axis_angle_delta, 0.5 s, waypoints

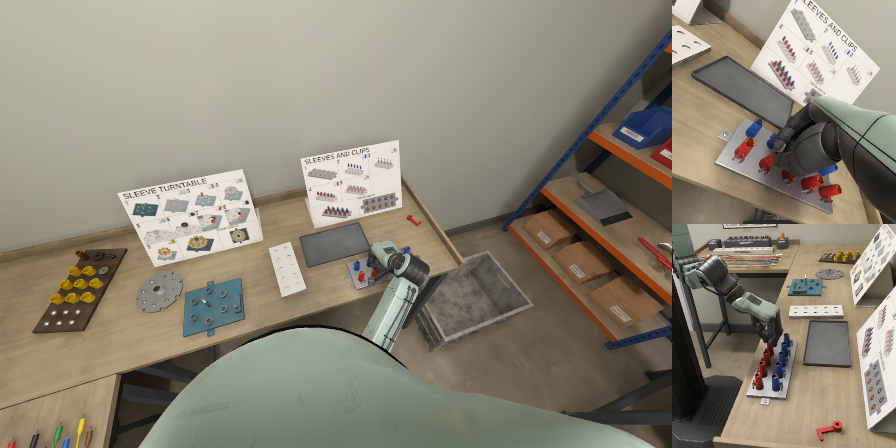R 475 -289 78, 6 0 -100, 99 -9 6, 2, tips 20 47 149, 31 69 150, 8 66 150, -13 49 74. Base. Head -17 52. Camera 102 -22 884, 59 -18 -79, -29 -96 0

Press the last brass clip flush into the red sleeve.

position: 0.0 0.0 0.8; gripper: 0.4; thumb: 0.0 0.1 0.0; index: 0.0 0.2 0.0; middle: 0.0 0.2 0.0; ring: 0.0 -0.1 0.0
base: 0.0 0.0 0.0
